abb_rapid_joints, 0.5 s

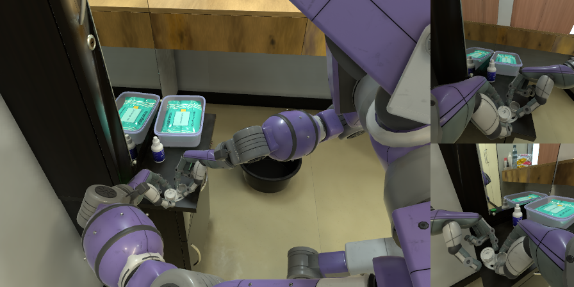R joints 25 38 -17 130 -5 -61 98, 481 -199 16, 43 44 -79, 72 -69 0, 10, tips 15 29 124, 15 63 125, 6 45 63, -10 43 55. L joints 96 0 -71 47 105 -61 -25, 507 -173 17, -58 -27 -77, -41 91 0, 22, tips 15 -21 124, 15 -72 126, 6 -43 74, -10 -41 66. Torso joints 203. Camera 314 318 661, 11 -73 -68, -99 -13 -2
T_ROB_R: MoveAbsJ [24.5,37.5,-16.8,130.0,-4.9,-61.1,98.1], vmax, fine, tool0;
T_ROB_R: g_MoveTo 9.9;
T_ROB_R: Set_thumb [14.7,29.2,124.1];
T_ROB_R: Set_index [15.2,63.1,125.3];
T_ROB_R: Set_middle [6.4,45.0,62.9];
T_ROB_R: Set_ring [-9.9,43.5,55.4];
T_ROB_L: MoveAbsJ [96.0,-0.4,-71.1,47.4,105.4,-60.8,-25.4], vmax, fine, tool0;
T_ROB_L: g_MoveTo 22.0;
T_ROB_L: Set_thumb [14.6,-20.8,124.0];
T_ROB_L: Set_index [15.4,-72.4,125.5];
T_ROB_L: Set_middle [6.2,-43.1,73.7];
T_ROB_L: Set_ring [-9.8,-40.7,65.8];
Set_torso [202.7];

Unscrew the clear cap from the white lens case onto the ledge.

T_ROB_R: MoveAbsJ [24.6,37.5,-16.8,130.0,-4.9,-61.2,98.1], vmax, fine, tool0;
T_ROB_R: g_MoveTo 0.0;
T_ROB_R: Set_thumb [16.5,41.7,120.9];
T_ROB_R: Set_index [16.4,51.3,122.0];
T_ROB_R: Set_middle [6.4,45.2,63.0];
T_ROB_R: Set_ring [-9.9,43.5,55.3];
T_ROB_L: MoveAbsJ [101.0,-13.1,-68.7,21.5,108.6,-73.7,-43.6], vmax, fine, tool0;
T_ROB_L: g_MoveTo 10.1;
T_ROB_L: Set_thumb [14.6,-30.7,124.0];
T_ROB_L: Set_index [14.4,-67.4,125.5];
T_ROB_L: Set_middle [6.2,-43.3,74.0];
T_ROB_L: Set_ring [-9.8,-40.7,65.5];
